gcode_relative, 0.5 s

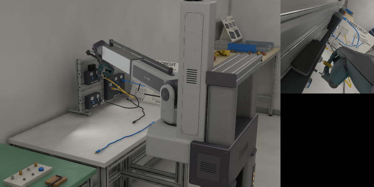R 748 -465 215, 16 15 -97, -8 -98 -17, 0, tips 20 38 103, 19 57 103, 7 33 70, -8 28 64, -17 31 56. Base. Camera -570 1583 809, 44 -86 -27, -89 -46 0

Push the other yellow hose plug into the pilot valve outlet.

G91 G1 X3.2 Y-0.1 Z-0.1 A0.0 B0.0 C0.0 S0.3
M100 (thumb) -1.4 4.5 -2.7
M100 (index) 0.0 -0.6 1.8
